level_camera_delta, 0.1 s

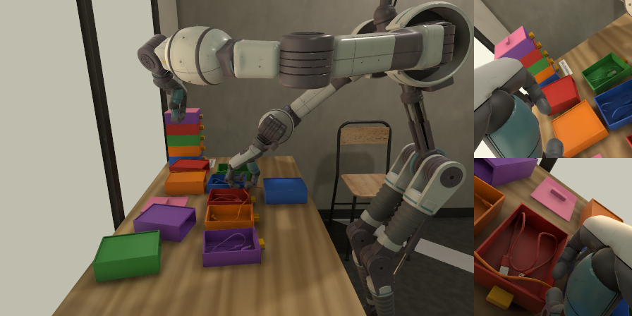R 6 470 1085, 1 100 1, -100 1 4, 5, tips 24 39 132, 27 75 135, 9 54 92. L -203 204 1063, 0 100 0, -4 0 -100, 24, tips 24 -27 133, 25 -89 136, 9 -54 93. Base. Camera 509, -1 31 95, 100 3 0

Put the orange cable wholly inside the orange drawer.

R500502500500500500498t500503501i500498501m500501501 L500500500500500500501t500501500i500500500m500500500 B500500500
